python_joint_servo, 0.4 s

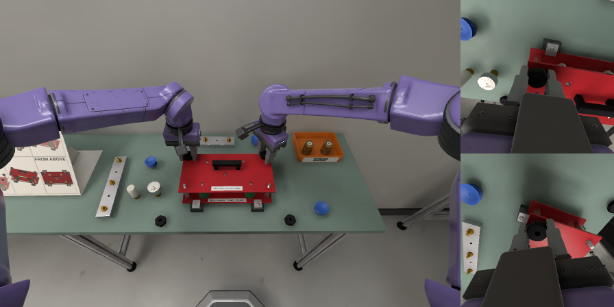R joints 115 23 52 89 -42 -77 132, 537 -111 109, 0 0 -100, -85 -52 0, 31. L joints 111 30 59 91 84 83 -151, 535 132 109, 0 0 -100, 0 -100 0, 30. Torso joints 787. Base. Head 0 52. Camera 125 0 637, 62 0 -78, 0 -100 0
right.servo_j([2.016, 0.405, 0.907, 1.555, -0.727, -1.351, 2.311])
right.gripper.move(0.031)
left.servo_j([1.932, 0.527, 1.031, 1.595, 1.472, 1.455, -2.636])
left.gripper.move(0.030)
torso.move(0.787)
base.move(0.000, 0.000, 0.000)
head.move(0.000, 0.901)

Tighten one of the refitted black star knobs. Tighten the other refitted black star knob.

right.servo_j([2.005, 0.410, 0.920, 1.549, -0.734, -1.362, 2.317])
right.gripper.move(0.041)
left.servo_j([1.932, 0.529, 1.030, 1.596, 1.472, 1.454, -2.648])
left.gripper.move(0.041)
head.move(-0.003, 0.900)
